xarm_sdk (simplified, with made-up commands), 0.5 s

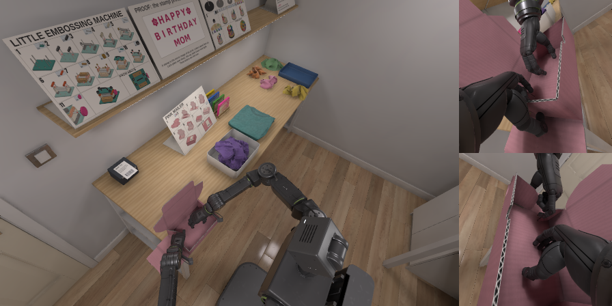R 517 -17 15, 0 0 -100, 54 84 0, 47, tips 12 10 104, 17 70 105, 3 69 105, -10 69 102, -23 71 92. L 523 103 24, 9 -15 -99, -51 84 -17, 28, tips 12 -11 90, 13 -68 92, 5 -37 62, -8 -34 55, -18 -33 50. Base. Camera 246 322 1169, 28 -57 -77, -82 -56 12
right.set_servo_cartesian([517.0, -17.1, 14.7, 179.9, 0.0, 147.5])
right.set_gripper_position(495)
right.move_thumb(11.9, 10.1, 104.4)
right.move_index(17.3, 70.3, 105.2)
right.move_middle(2.8, 69.0, 104.9)
right.move_ring(-10.1, 69.3, 102.4)
right.move_little(-23.1, 71.0, 91.8)
left.set_servo_cartesian([522.6, 103.0, 23.7, -170.1, 0.2, -148.9])
left.set_gripper_position(299)
left.move_thumb(12.0, -11.4, 90.3)
left.move_index(13.1, -67.7, 91.7)
left.move_middle(5.4, -36.9, 62.0)
left.move_ring(-8.3, -34.0, 55.2)
left.move_little(-17.9, -32.9, 49.9)
base.move(0.0, 0.0, 0.0)

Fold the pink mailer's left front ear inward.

right.set_servo_cartesian([516.0, -18.0, 2.4, 179.9, -0.3, 147.5])
right.set_gripper_position(462)
right.move_thumb(16.4, 14.2, 105.2)
right.move_index(17.3, 70.9, 105.6)
right.move_middle(3.8, 70.8, 106.9)
right.move_ring(-10.1, 69.5, 102.4)
left.set_servo_cartesian([491.0, 49.0, 20.8, -170.1, -0.2, -165.2])
left.set_gripper_position(293)
left.move_thumb(13.7, -11.5, 90.0)
left.move_index(12.5, -68.2, 91.6)
left.move_middle(5.4, -35.8, 62.8)
left.move_ring(-8.4, -33.8, 54.8)
left.move_little(-17.4, -33.3, 49.0)
